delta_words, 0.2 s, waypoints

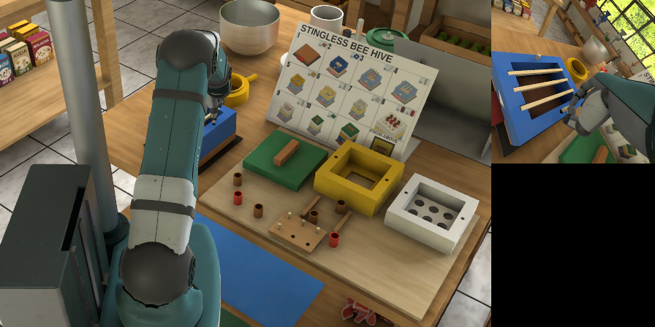R -45 922 1244, 0 100 0, 11 0 99, 0, tips 18 36 106, 19 54 108, 7 45 65. Base. Camera 1053, 2 66 75, 100 -4 0

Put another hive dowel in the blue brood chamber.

R down 2 near 1 tipaway 2 ccw 1 tipright 1 open 1t501504498i501497498m500500500 B500500500
